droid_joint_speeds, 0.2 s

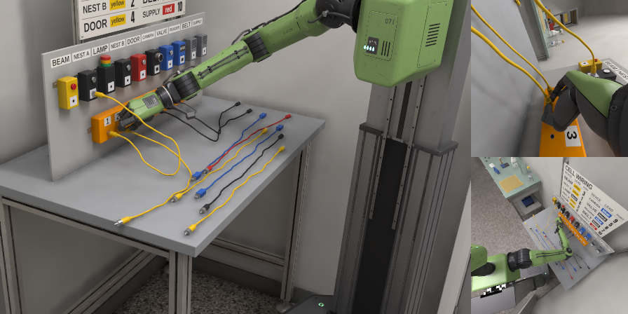R joints -16 61 89 -18 22, 489 -569 81, 38 -59 -71, 92 29 25, 2, tips 20 35 107, 18 59 108, 7 45 63, -10 43 56. Torso joints 773. Base. Camera 1352 712 676, -66 -63 -40, -71 70 6

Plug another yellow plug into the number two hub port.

[0.00, 0.00, 0.00, -0.01, -0.01, 1.00, 0.000, 0.000, 0.000, 0.000, 0.000, 0.000, 0.000, 0.000, 0.000, 0.000, 0.000, 0.000, 0.000, 0.000, 0.000, 0.00]
